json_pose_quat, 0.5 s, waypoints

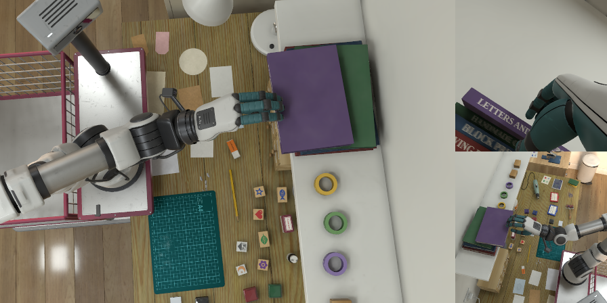R 681 -97 608, 94 5 -34, 34 2 94, 36, tips 17 24 124, 21 73 126, 4 77 125, -13 74 122. Camera 589 -298 1376, 1 16 -99, 100 -8 0
{"arm": {"position": [0.681, -0.097, 0.608], "rotation": [0.394, 0.564, 0.594, 0.416], "gripper": 0.036, "thumb": [0.017, 0.024, 0.124], "index": [0.021, 0.073, 0.126], "middle": [0.004, 0.077, 0.125], "ring": [-0.013, 0.074, 0.122]}}

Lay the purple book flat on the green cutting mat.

{"arm": {"position": [0.708, -0.095, 0.607], "rotation": [0.414, 0.552, 0.578, 0.436], "thumb": [0.015, 0.023, 0.124], "index": [0.021, 0.071, 0.125], "middle": [0.004, 0.072, 0.125], "ring": [-0.013, 0.075, 0.122]}}
